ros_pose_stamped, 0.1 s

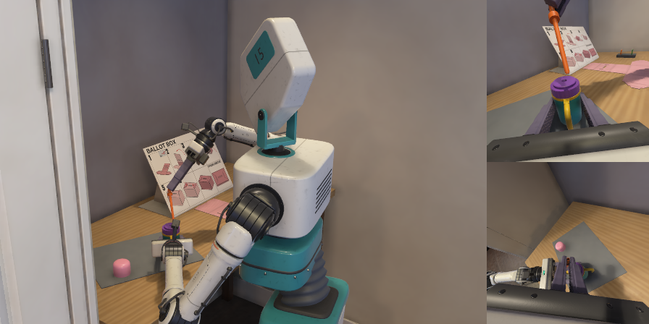R 491 -172 240, 36 59 -73, 31 -81 -50, 7. L 482 -143 55, 49 -82 -30, -86 -52 0, 58. Base. Camera -332 1264 913, 34 -88 -33, -93 -37 2
right_pose: {position: {x: 0.4912, y: -0.1722, z: 0.2399}, orientation: {x: -0.924, y: -0.098, z: -0.227, w: 0.293}}
right_gripper: {position: 0.0072}
left_pose: {position: {x: 0.4816, y: -0.1431, z: 0.0549}, orientation: {x: 0.703, y: -0.396, z: 0.514, w: 0.291}}
left_gripper: {position: 0.0575}
base: {forward: 0.0000, left: 0.0000, turn_left: 0.000}

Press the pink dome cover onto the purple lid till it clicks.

right_pose: {position: {x: 0.4836, y: -0.1617, z: 0.2459}, orientation: {x: -0.889, y: -0.271, z: -0.274, w: 0.247}}
right_gripper: {position: 0.0001}
left_pose: {position: {x: 0.4817, y: -0.1431, z: 0.0550}, orientation: {x: 0.703, y: -0.396, z: 0.514, w: 0.291}}
left_gripper: {position: 0.0480}
base: {forward: -0.0001, left: 0.0000, turn_left: 0.000}
